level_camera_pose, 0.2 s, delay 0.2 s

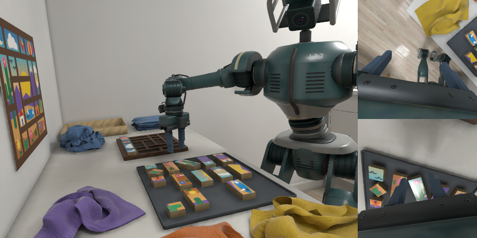R -26 271 912, -1 100 1, 68 0 73, 47. L 413 42 500, 0 100 0, -74 0 67, 110. Base. Camera 338, -1 18 98, 100 6 0
R494568478499600501568500573047 L603511375500600500426500567110 B500500500

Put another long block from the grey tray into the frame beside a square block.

R502572467500600500563500578047
